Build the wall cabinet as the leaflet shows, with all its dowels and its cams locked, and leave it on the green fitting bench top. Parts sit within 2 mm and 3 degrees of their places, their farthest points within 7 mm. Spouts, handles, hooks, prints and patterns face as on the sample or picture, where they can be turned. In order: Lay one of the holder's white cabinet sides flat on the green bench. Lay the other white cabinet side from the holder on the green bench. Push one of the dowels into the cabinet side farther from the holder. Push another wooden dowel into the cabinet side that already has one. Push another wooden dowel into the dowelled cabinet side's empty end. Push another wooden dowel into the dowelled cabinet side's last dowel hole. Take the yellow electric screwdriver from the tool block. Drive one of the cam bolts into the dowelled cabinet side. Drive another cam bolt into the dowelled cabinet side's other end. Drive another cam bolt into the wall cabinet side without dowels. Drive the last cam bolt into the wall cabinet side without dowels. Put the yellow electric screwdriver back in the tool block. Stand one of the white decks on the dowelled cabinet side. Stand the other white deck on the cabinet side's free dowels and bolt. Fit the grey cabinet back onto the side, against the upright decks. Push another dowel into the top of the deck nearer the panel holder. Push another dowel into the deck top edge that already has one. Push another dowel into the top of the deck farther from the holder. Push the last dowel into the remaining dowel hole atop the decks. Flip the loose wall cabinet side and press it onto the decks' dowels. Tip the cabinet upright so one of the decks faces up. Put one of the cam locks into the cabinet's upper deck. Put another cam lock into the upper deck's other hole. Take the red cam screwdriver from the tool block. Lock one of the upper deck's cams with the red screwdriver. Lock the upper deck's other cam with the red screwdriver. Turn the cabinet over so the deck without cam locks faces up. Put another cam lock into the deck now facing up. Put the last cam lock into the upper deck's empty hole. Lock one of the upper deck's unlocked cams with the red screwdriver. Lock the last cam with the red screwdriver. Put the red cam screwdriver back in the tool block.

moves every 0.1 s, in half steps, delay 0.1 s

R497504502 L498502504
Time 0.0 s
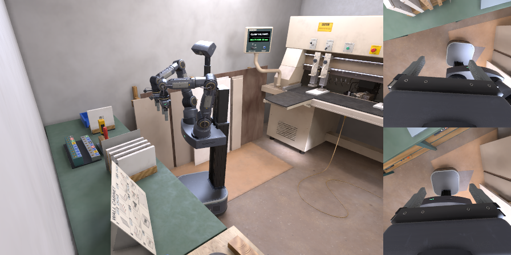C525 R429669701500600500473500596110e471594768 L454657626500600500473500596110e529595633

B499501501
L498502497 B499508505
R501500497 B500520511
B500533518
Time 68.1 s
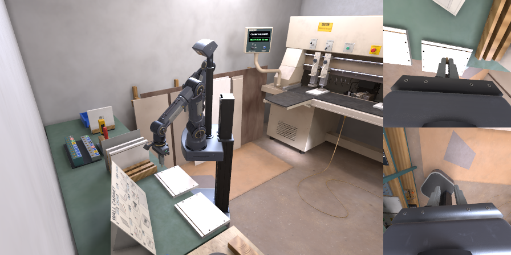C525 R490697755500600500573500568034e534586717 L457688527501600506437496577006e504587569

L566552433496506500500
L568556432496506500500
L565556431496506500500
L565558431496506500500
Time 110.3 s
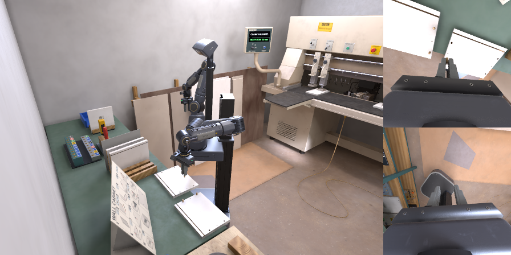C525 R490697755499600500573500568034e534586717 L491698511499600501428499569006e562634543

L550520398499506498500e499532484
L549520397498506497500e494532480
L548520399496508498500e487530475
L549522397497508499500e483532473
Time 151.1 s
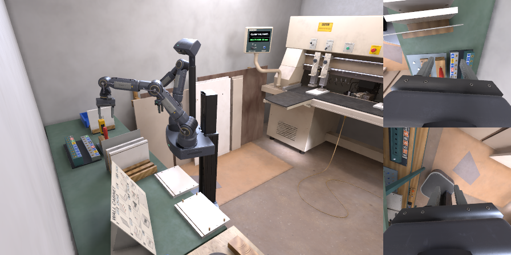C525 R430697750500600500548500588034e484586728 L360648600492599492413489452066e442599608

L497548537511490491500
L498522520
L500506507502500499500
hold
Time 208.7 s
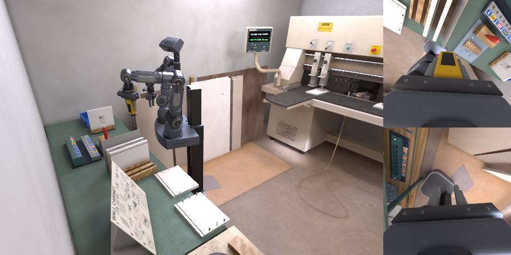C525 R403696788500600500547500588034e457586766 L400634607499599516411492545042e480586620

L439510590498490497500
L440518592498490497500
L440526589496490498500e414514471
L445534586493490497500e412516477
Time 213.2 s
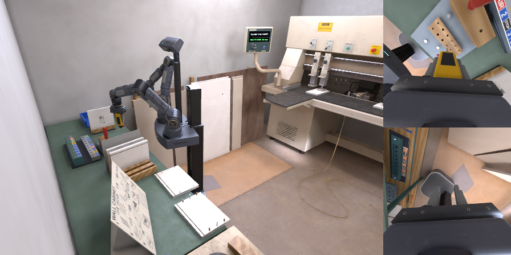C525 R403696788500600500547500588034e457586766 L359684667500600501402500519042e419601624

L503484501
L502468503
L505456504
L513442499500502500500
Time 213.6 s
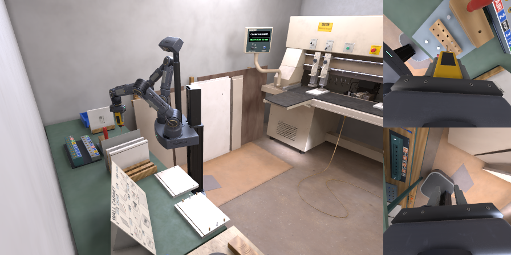C525 R403696788500600500547500588034e458586766 L359681667500600500402500519042e420600625

L524432490502504499500
L548436475505506497500
L572448457507508496500
L585460447507510496500
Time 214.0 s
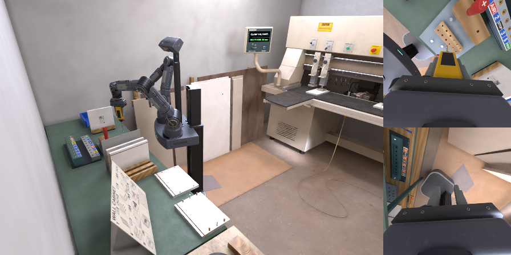C525 R403696788500600500547500588034e458586766 L364668664501600501402501522042e429595622

L587466443507512496500
L585470440507512496500
L580476436508510497500
L578480432508510497500
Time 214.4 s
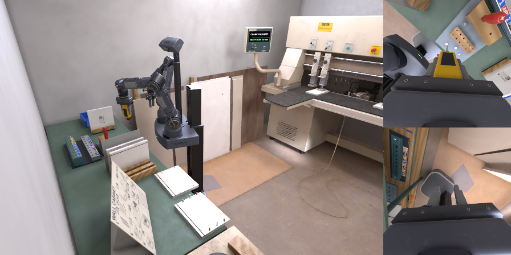C525 R403696787500600500548500588034e457586766 L382660650504600507404502530042e451589615

L577484431506510499500
L578486428507510500500
L577488426506510501500
L576492422506510501500
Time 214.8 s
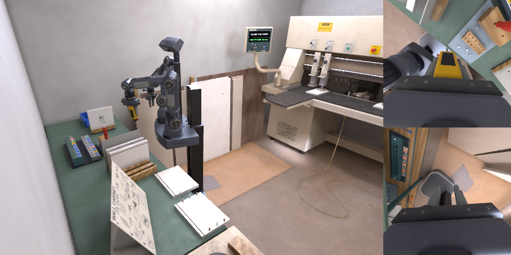C525 R403696788500600500547500588034e457586766 L398656635505599512407500537042e474586617

L573494424504510502500
L573498421504508502500
L573498421504508502500
L570500423502508503500
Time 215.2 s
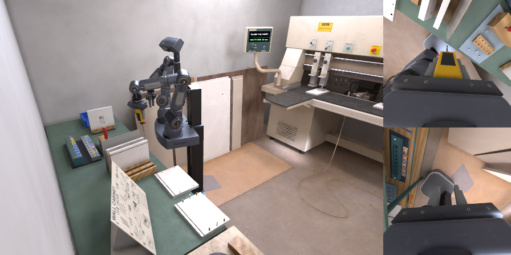C525 R403696788500600500547500588034e457586766 L414655617503599516410496543042e490586626

L571502421502510503500e496494519
L571506421502510503500
L570506419500508504500
L570508419499508506500
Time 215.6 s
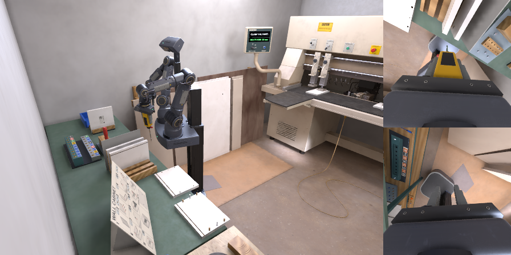C525 R403696788500600500547500588034e457586766 L429656600501598519413492549042e495586635

L571510418498508504500
L573512417498508504500
L571512418498510504500
L570514416498510504500
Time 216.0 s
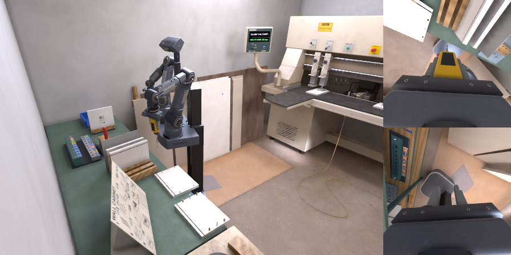C525 R403696788500600500547500588034e456586766 L444658582498598519417488554042e494585636

L570516416498510504500
L570518419495510503500
L570518419495510503500
L570518419494510501500
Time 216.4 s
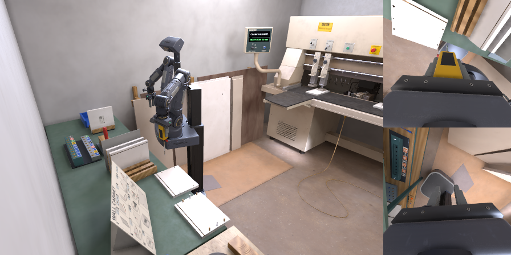C525 R403696788500600500547500588034e456586766 L458661563496598518422486561042e487584630

L571522418492512503500
L568522420490512504500
L570524419489514502500
L568528420490516499500
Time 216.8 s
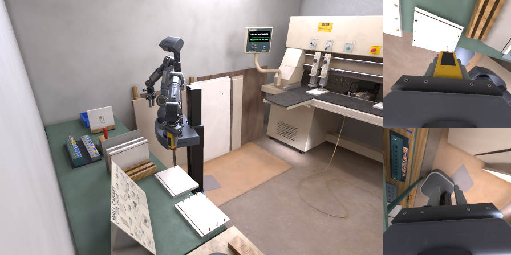C525 R403696788500600500547500588034e456586766 L473666545494599514428486568042e477586617

L570530419487518499500
L563534420485520495500
L556536427484520493500
L538538451487516494500
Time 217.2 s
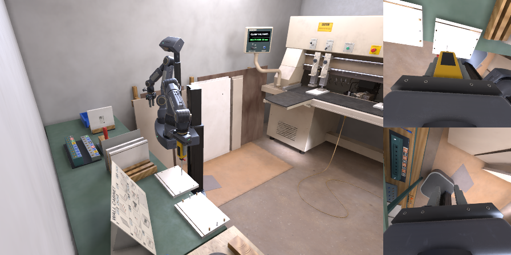C525 R403696788500600500547500588034e456586766 L487672527497600506437493577042e470594601

L520536476492510495500
L506522491
hold
hold
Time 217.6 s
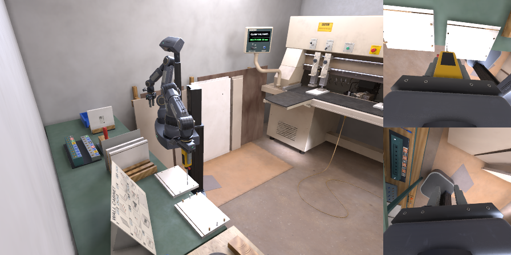C525 R403696788500600500547500588034e456586767 L493679519500600500444500583042e469598595

hold
hold
hold
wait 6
L500508504
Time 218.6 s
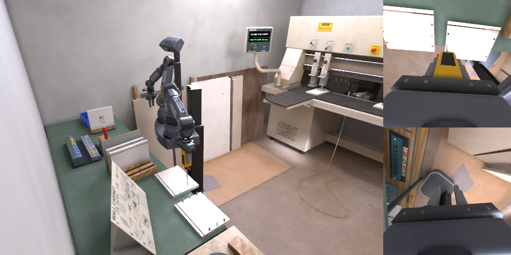C525 R403696788500600500547500588034e456586766 L493679519500600500444500583042e469598595

L498516504
L498520504
L498518504
L500514504
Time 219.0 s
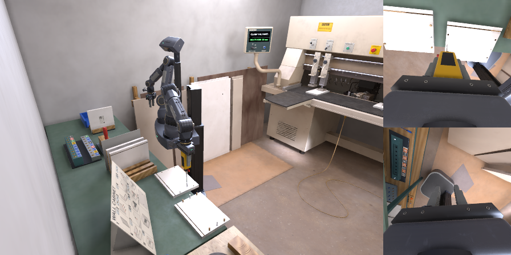C525 R403696788500600500547500588034e456586766 L492683519500600500444500583042e469599594

L500508504
L502508503
L502508503
hold
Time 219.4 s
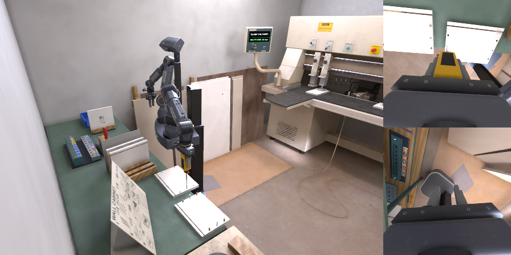C525 R403696788500600500547500588034e456586766 L492686519500600500444500583042e469600593

hold
hold
hold
hold
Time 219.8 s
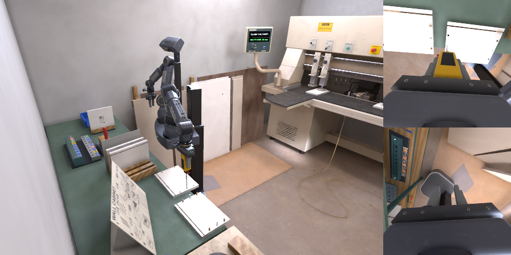C525 R403696788500600500547500588034e456586766 L492686519500600500444500583042e469600593

L501504506
L501506506
hold
hold
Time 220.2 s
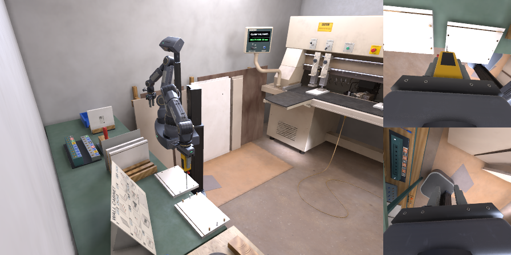C525 R403696788500600500547500588034e456586766 L492686519500600500443500582042e469600593

hold
hold
hold
hold
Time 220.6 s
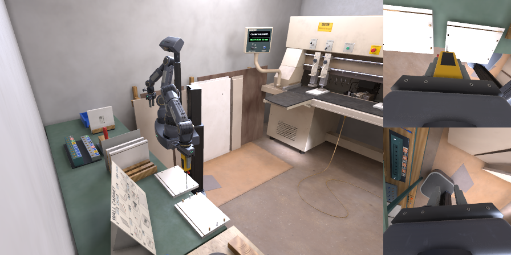C525 R403696788500600500547500588034e456586766 L492686519500600500443500582042e469600593

hold
L500508504
hold
L502508503
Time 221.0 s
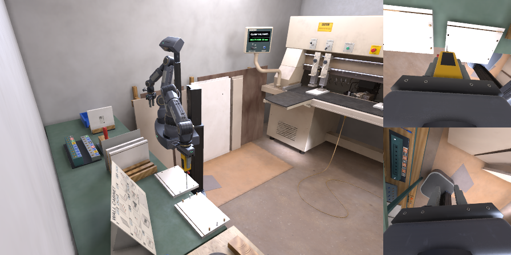C525 R403696788500600500547500588034e456586766 L492686519500600500443500582042e469600593

L501508502
L502510503
hold
L501510506498502501500
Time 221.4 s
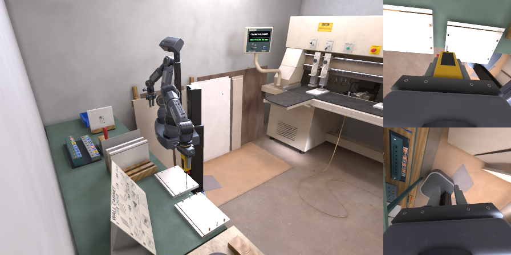C525 R403696788500600500547500588034e456586766 L492686519500600500443500582042e469600592

L499510506
hold
L499510503
L499512503
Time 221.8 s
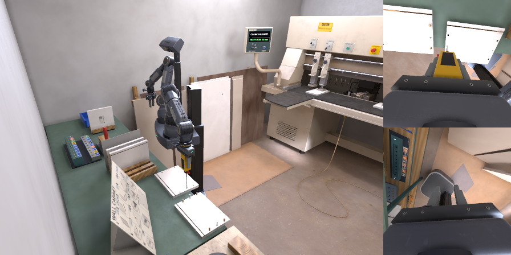C525 R403696788500600500547500588034e456586766 L492686519500600500443500582042e469600593

hold
L500514504
hold
hold
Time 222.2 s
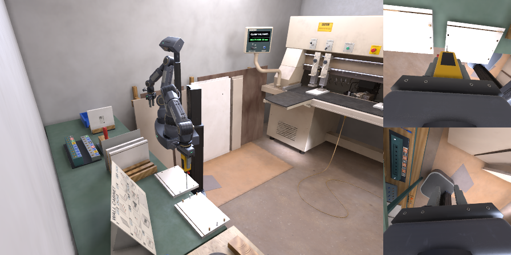C525 R403696788500600500547500588034e456586766 L492686519500600500443500582042e469600592

L499514503
L499516503
hold
L500516504
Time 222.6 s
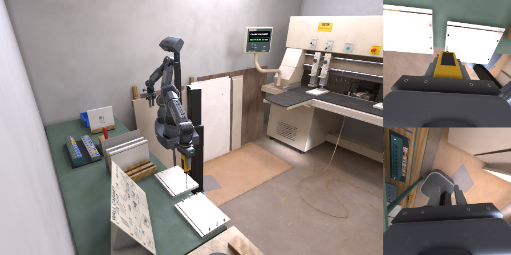C525 R403696788500600500547500588034e456586766 L492687519500600500443500582042e469600592

hold
L500518504
hold
L499518503
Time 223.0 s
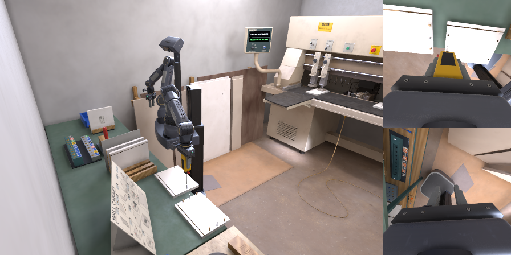C525 R403696788500600500547500588034e456586766 L492687519500600500443500582042e469600592

L499518503
L499520503
hold
hold
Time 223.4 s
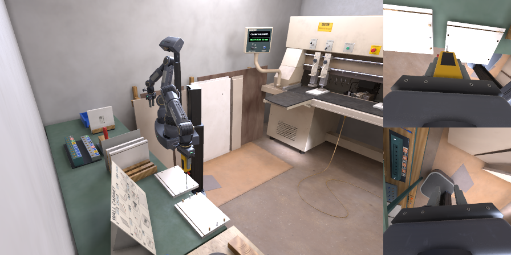C525 R403696788500600500547500588034e456586766 L492687519500600500443500582042e469601592

L499520503
hold
L500522504
hold
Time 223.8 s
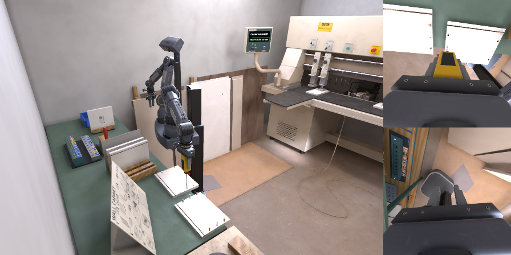C525 R403696788500600500547500588034e457586766 L492687519500600500443499582042e469601592

L499522503
L499522503
L499522503
hold
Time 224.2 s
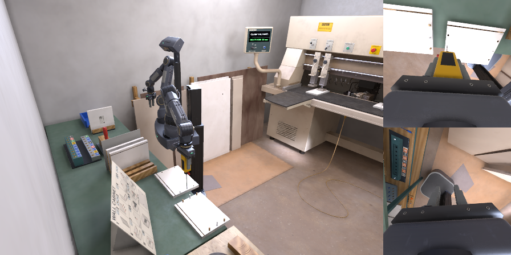C525 R403696788500600500547500588034e457586766 L492688519500600500443499582042e469601591

hold
hold
hold
hold
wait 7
